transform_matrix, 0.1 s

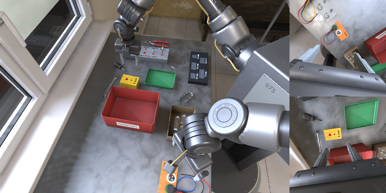R 421 -546 201, 0 1 -100, -79 61 0, 58. L 457 -17 258, 0 0 -100, 0 -100 0, 110. Camera 623 72 846, -22 -51 -83, -90 44 -4
right matrix: -0.608 -0.794 0.002 0.421 -0.794 0.608 0.006 -0.546 -0.006 0.002 -1.000 0.201; gripper: 0.058
left matrix: 1.000 0.001 0.000 0.457 0.001 -1.000 -0.001 -0.017 0.000 0.001 -1.000 0.258; gripper: 0.110

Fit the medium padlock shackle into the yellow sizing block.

right matrix: -0.453 -0.891 0.001 0.413 -0.891 0.453 0.006 -0.566 -0.006 0.002 -1.000 0.196
left matrix: 1.000 0.001 0.000 0.457 0.001 -1.000 0.000 -0.017 0.000 0.000 -1.000 0.258
